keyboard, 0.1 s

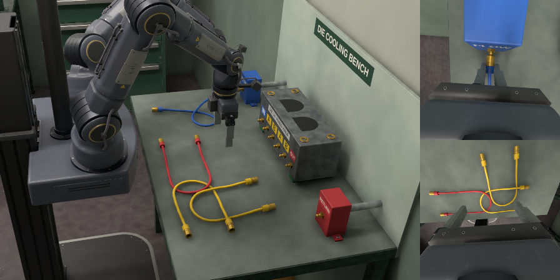R 64 810 1257, 0 100 0, 25 0 -97, 110. L 123 976 1829, 33 94 9, 23 1 -97, 18. Base. Camera 1034, 2 56 83, 100 -3 0

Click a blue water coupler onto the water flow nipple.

L> d4 r1 w1 x8
